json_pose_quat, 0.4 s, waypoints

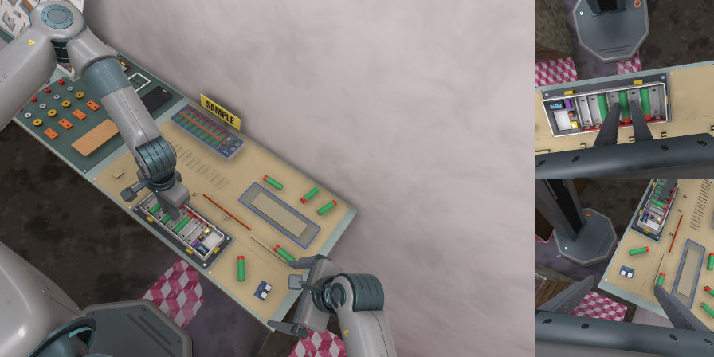R 423 -347 108, -1 41 -91, 96 27 11, 128. L 432 30 31, 0 0 -100, 1 100 0, 22. Base. Camera 174 -385 949, 47 25 -84, 60 -80 9
{"right": {"position": [0.423, -0.347, 0.108], "rotation": [0.129, -0.580, -0.787, -0.167], "gripper": 0.128}, "left": {"position": [0.432, 0.030, 0.031], "rotation": [0.001, -0.003, -1.000, -0.002], "gripper": 0.022}, "base": [0.000, 0.000, 0.000]}

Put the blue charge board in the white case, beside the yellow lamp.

{"right": {"position": [0.428, -0.324, 0.096], "rotation": [0.124, -0.652, -0.740, -0.110]}}
